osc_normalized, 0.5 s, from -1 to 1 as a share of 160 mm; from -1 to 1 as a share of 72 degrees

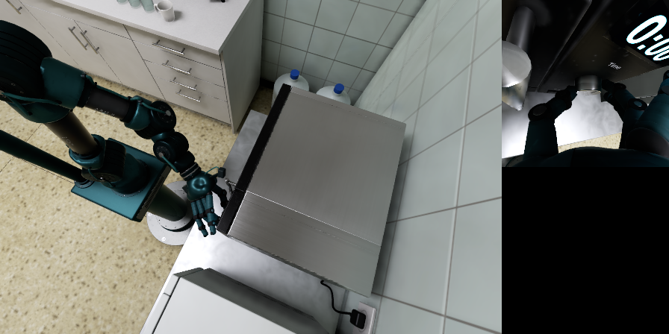R 16 -479 1035, -38 -75 -54, -82 1 57, 38, tips 0 -22 146, 35 103 128, 12 31 147, -12 37 147, -35 74 147. Camera -60 -609 1752, 32 14 -94, 39 -92 0

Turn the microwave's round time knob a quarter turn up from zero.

[-0.003, 0.000, -0.005, -0.004, -0.272, 0.003, 0.66, 0.000, 0.010, -0.019, 0.000, 0.000, 0.000, 0.000, 0.000, 0.000, 0.000, 0.000, 0.000, 0.000, 0.000, 0.000]
